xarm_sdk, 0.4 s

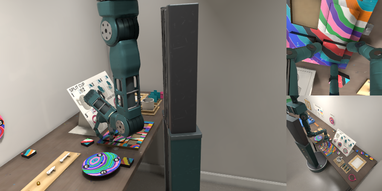R 199 -248 35, 0 0 -100, 59 81 0, 58, tips 0 -37 152, 33 19 152, -31 18 152. Base. Camera 35 797 602, -2 -94 -33, -100 5 -6
arm.set_servo_cartesian([199.3, -248.3, 34.8, -179.9, -0.1, 144.1])
arm.set_gripper_position(331)
arm.move_thumb(0.0, -37.4, 151.7)
arm.move_index(32.5, 18.8, 152.1)
arm.move_middle(-31.5, 18.2, 151.8)
base.move(0.0, 0.0, 0.0)

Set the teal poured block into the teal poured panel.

arm.set_servo_cartesian([237.7, -260.4, 94.5, -178.7, 10.7, 131.9])
arm.set_gripper_position(397)
arm.move_thumb(0.0, -42.4, 151.7)
arm.move_index(37.5, 21.8, 152.1)
arm.move_middle(-36.7, 21.3, 151.9)
